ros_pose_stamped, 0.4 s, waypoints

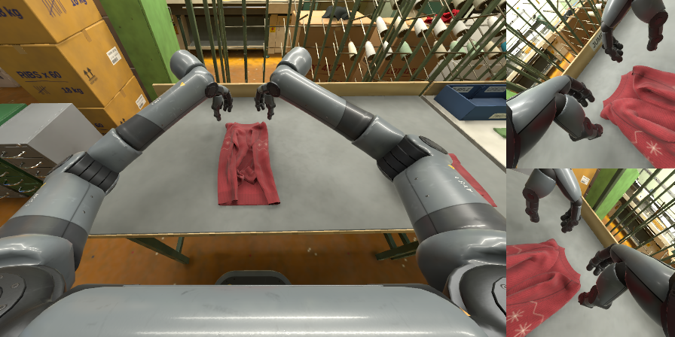R 698 -47 91, -1 0 -100, 88 47 0, 49, tips 16 14 124, 26 79 125, 6 80 125, -16 80 121. L 696 117 86, -1 0 -100, -92 39 1, 49, tips 16 -14 123, 27 -79 125, 6 -80 125, -15 -79 121. Base. Head 0 53. Camera 124 0 482, 60 0 -80, 0 -100 0
right_pose: {position: {x: 0.6978, y: -0.0467, z: 0.0908}, orientation: {x: -0.513, y: -0.859, z: 0.001, w: 0.002}}
right_gripper: {position: 0.0486}
right_thumb: {thumb_x: 0.0162, thumb_y: 0.0143, thumb_z: 0.1237}
right_index: {index_x: 0.0265, index_y: 0.0792, index_z: 0.1249}
right_middle: {middle_x: 0.0056, middle_y: 0.0796, middle_z: 0.1248}
right_ring: {ring_x: -0.0155, ring_y: 0.0796, ring_z: 0.1212}
left_pose: {position: {x: 0.6961, y: 0.1170, z: 0.0863}, orientation: {x: 0.550, y: -0.835, z: -0.003, w: 0.003}}
left_gripper: {position: 0.0487}
left_thumb: {thumb_x: 0.0163, thumb_y: -0.0143, thumb_z: 0.1233}
left_index: {index_x: 0.0265, index_y: -0.0794, index_z: 0.1246}
left_middle: {middle_x: 0.0056, middle_y: -0.0796, middle_z: 0.1247}
left_ring: {ring_x: -0.0155, ring_y: -0.0794, ring_z: 0.1212}
base: {forward: 0.0000, left: 0.0000, turn_left: 0.000}
head: {pan: -0.001, tilt: 0.925}

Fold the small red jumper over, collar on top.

right_pose: {position: {x: 0.7074, y: -0.0352, z: 0.0545}, orientation: {x: -0.550, y: -0.835, z: 0.000, w: 0.001}}
right_gripper: {position: 0.0489}
right_thumb: {thumb_x: 0.0164, thumb_y: 0.0146, thumb_z: 0.1237}
right_index: {index_x: 0.0263, index_y: 0.0786, index_z: 0.1249}
right_middle: {middle_x: 0.0056, middle_y: 0.0797, middle_z: 0.1248}
right_ring: {ring_x: -0.0153, ring_y: 0.0791, ring_z: 0.1213}
left_pose: {position: {x: 0.7064, y: 0.1061, z: 0.0530}, orientation: {x: 0.587, y: -0.810, z: -0.002, w: 0.004}}
left_gripper: {position: 0.0486}
left_thumb: {thumb_x: 0.0164, thumb_y: -0.0141, thumb_z: 0.1233}
left_index: {index_x: 0.0264, index_y: -0.0789, index_z: 0.1247}
left_middle: {middle_x: 0.0056, middle_y: -0.0794, middle_z: 0.1247}
left_ring: {ring_x: -0.0153, ring_y: -0.0796, ring_z: 0.1213}
